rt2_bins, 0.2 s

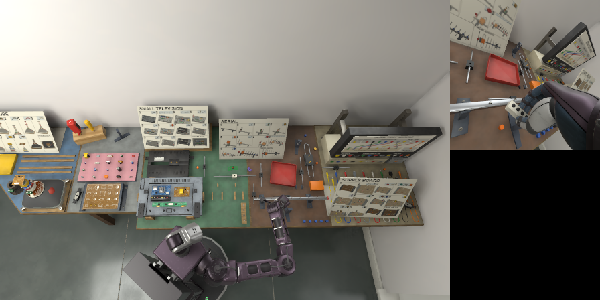R 575 -203 917, 0 -1 -100, 99 -11 0, 11, tips 13 29 104, 19 52 105, 6 52 105, -9 35 47, -18 35 43. Base. Camera 43 -217 2472, 35 26 -90, 63 -78 1

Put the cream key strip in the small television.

0 117 158 128 127 127 168 255 128 128 128 128 128 128 128 128 128 128 128 128 128 128 128 128 128 128
